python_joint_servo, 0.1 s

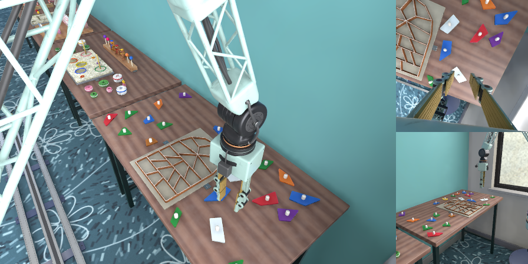R joints 4 32 124 0 24 -17, 647 -38 162, 0 0 -100, 24 -97 0, 52. Torso joints 154. Base. Camera 277 -363 863, 45 60 -66, 80 -60 0
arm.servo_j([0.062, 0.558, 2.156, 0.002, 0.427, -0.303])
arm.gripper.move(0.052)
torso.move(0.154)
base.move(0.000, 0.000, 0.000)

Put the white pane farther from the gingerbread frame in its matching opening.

arm.servo_j([0.060, 0.615, 2.215, 0.002, 0.312, -0.372])
arm.gripper.move(0.030)
